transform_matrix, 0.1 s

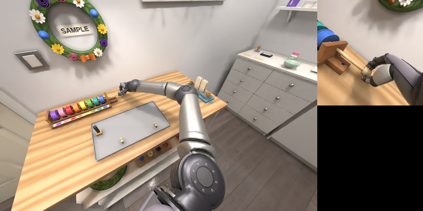R 669 -356 52, 40 13 -91, 89 -31 34, 19, tips 13 25 104, 20 57 105, 6 56 105, -9 36 47. Base. Head -50 45. Camera 103 -65 516, 45 -54 -71, -77 -64 0
matrix: 0.235 0.888 0.395 0.669 0.943 -0.307 0.127 -0.356 0.234 0.343 -0.910 0.052; gripper: 0.019; thumb: 0.013 0.025 0.104; index: 0.020 0.057 0.105; middle: 0.006 0.056 0.105; ring: -0.009 0.036 0.047
base: 0.000 0.000 0.000
head: -0.881 0.792

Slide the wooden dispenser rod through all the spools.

matrix: 0.236 0.888 0.395 0.672 0.943 -0.307 0.127 -0.349 0.234 0.343 -0.910 0.052; gripper: 0.004; thumb: 0.014 0.034 0.102; index: 0.019 0.051 0.104; middle: 0.005 0.052 0.104
